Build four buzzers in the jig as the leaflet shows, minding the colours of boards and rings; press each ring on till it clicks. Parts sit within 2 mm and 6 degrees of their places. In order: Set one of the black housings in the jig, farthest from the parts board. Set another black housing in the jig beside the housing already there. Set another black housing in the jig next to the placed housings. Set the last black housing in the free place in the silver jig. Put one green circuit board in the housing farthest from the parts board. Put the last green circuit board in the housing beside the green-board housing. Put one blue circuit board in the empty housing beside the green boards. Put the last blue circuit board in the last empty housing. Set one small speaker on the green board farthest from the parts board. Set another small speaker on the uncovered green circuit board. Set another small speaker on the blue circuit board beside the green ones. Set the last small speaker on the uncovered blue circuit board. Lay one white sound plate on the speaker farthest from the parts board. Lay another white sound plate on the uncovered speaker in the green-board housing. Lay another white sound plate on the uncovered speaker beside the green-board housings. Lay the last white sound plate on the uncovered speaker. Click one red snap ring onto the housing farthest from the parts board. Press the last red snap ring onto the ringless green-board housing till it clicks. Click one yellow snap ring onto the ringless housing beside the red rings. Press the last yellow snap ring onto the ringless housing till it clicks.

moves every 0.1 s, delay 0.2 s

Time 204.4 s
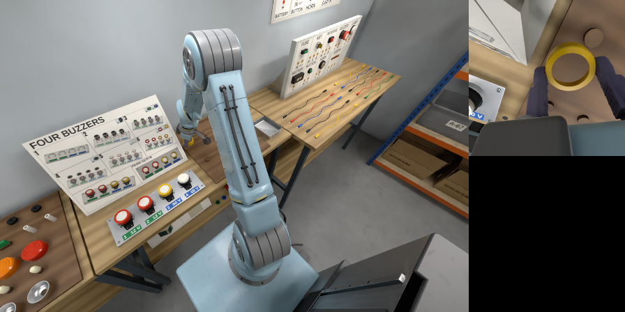C550 R445648386475596508530500595047e487535340

R497492445500524499500
R495493448499521500500
R495494454499518500500e491488461
R496495461500517500500e491491465
R496501470500513500500e490496475
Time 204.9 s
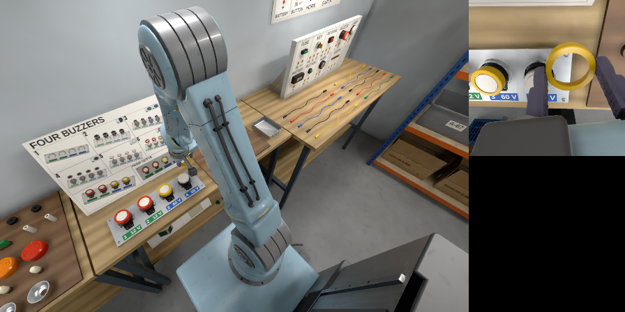C550 R444644355481597518570501571047e480525315

R497509481e489502492
R499512492e491505503
R499508497e495503505
Re499501502
hold
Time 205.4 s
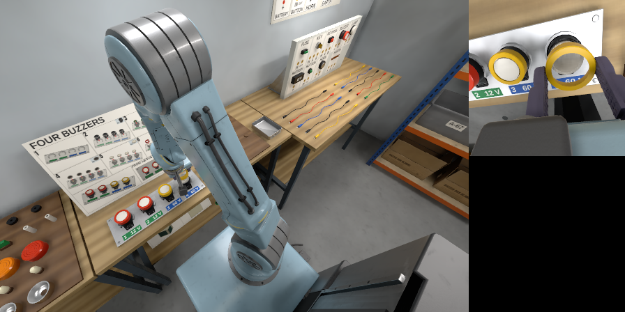C550 R443648348482597519576501565047e476525310

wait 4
R500501500
R500503500500500499500
R500505499
R500505499
R501506500
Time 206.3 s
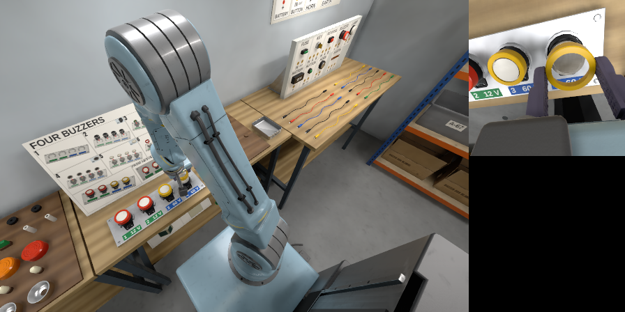C550 R443648348483597519576500565047e475526310

R500506500
R500505500
R500504500
R500504500
R500504500
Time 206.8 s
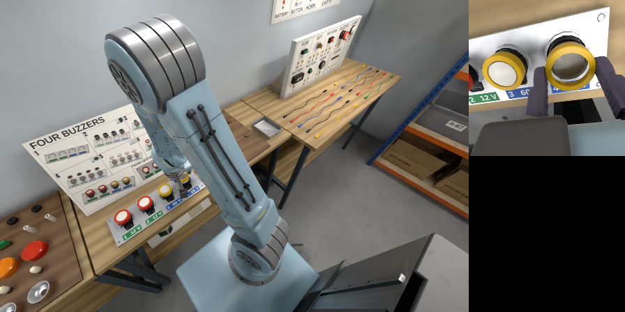C550 R443651347483597519576500565047e473527313

R500504500
R500503500
R500504500
R500504500
R500503501
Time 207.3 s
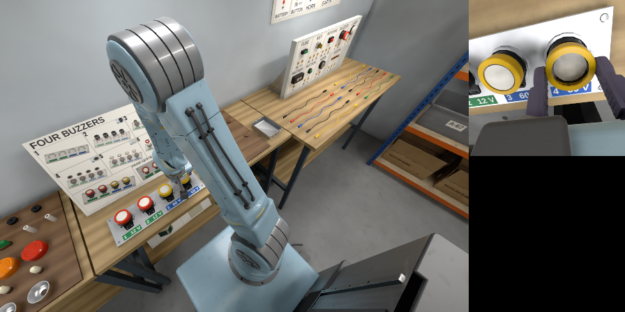C550 R443653347483597519576500565047e472529315

hold
R500501500
hold
hold
R500503500
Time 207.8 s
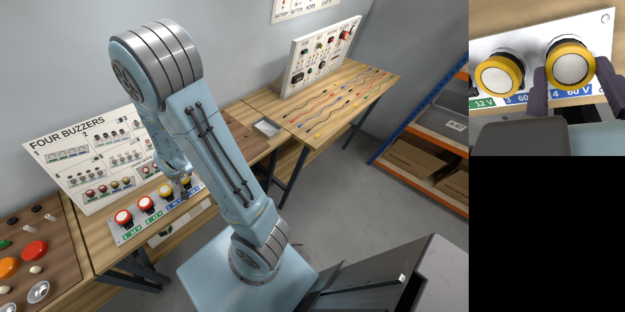C550 R443655348483597519576500565047e472529317

R500507500
R500510500
R500514500
hold
hold
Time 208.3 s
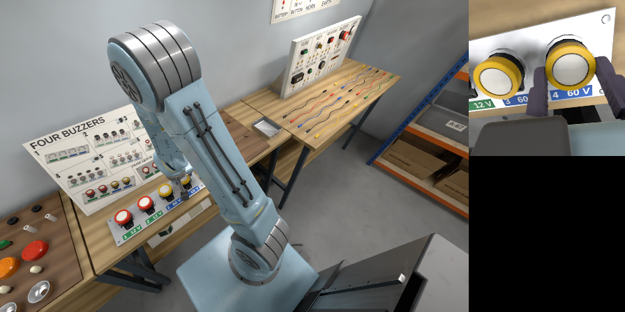C550 R443655348483596521576499565047e470530317

hold
R499506499
R499500499
R499499499
hold
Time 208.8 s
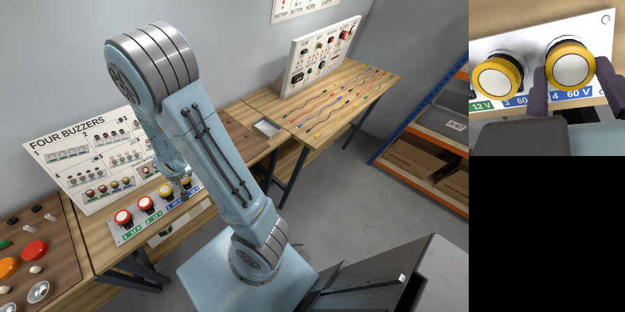C550 R443655347483597520576499565047e471529316

hold
R500500500499500500510
R500500500499500500506
hold
hold
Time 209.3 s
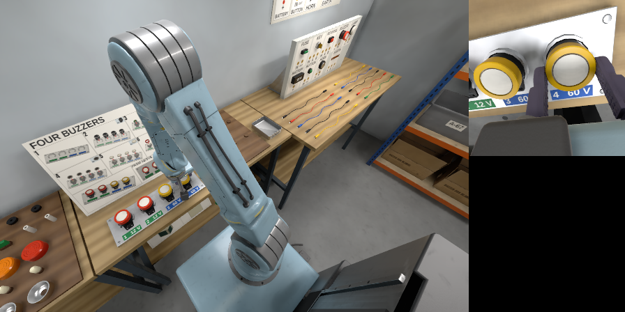C550 R443655348483597519576500565054e472529317

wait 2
R499500499
R498497499
R499489499
R500480498
R503469491498500498500e517483469
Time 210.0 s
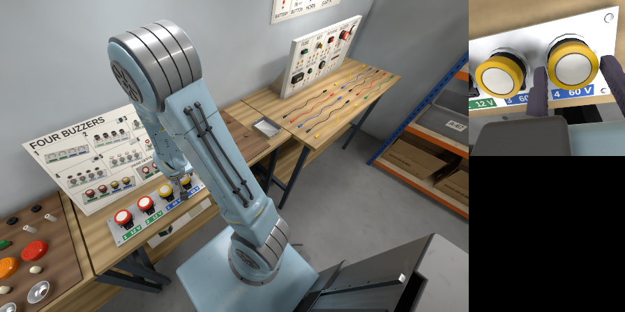C550 R442654347483597519576500565053e472528314

R505461482495500495500e524480461
R509459471492500493500
R510463465490500491518
R510469467490500491500
R508479474491500492500
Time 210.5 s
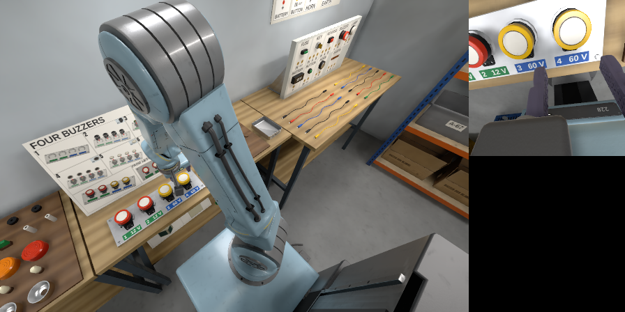C550 R446634336492599508576500565053e486519296

R504494484495500495500
R501505491498500498500
R501506495
hold
hold
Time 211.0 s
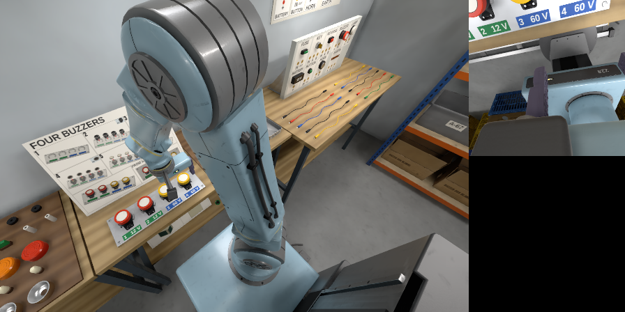C550 R448630327500600500576500565071e490518294

hold
hold
hold
hold
hold
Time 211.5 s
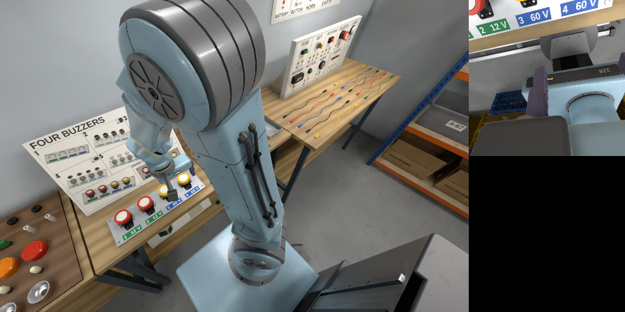C550 R448630327500600500576500565071e490518294

hold
hold
hold
hold
hold
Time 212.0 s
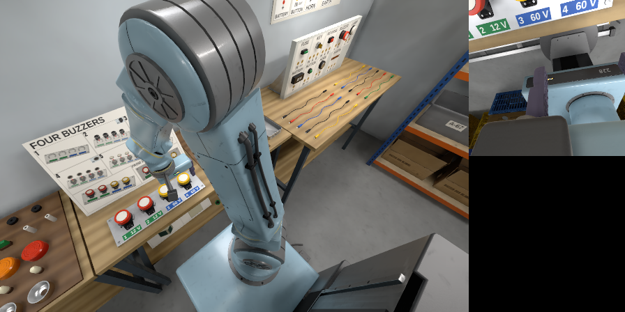C550 R448630327500600500576500565071e490518294

done
